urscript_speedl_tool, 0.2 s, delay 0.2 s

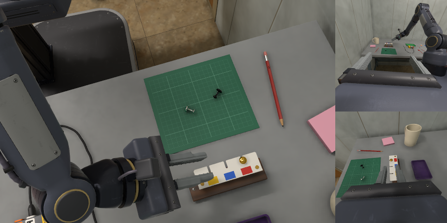R 25 539 96, 81 53 23, 28 0 -96, 24. L -99 398 800, 21 7 -98, -98 0 -21, 110. Camera 652, -5 94 34, 100 6 0

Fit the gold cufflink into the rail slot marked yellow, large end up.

speedl(in_tool([0.016, 0.001, 0.144, 0.00, 0.00, 0.00]), a=5) # right
rq_move(208) # right
speedl(in_tool([0.000, 0.000, 0.000, 0.00, 0.00, 0.00]), a=5) # left
rq_move(0) # left
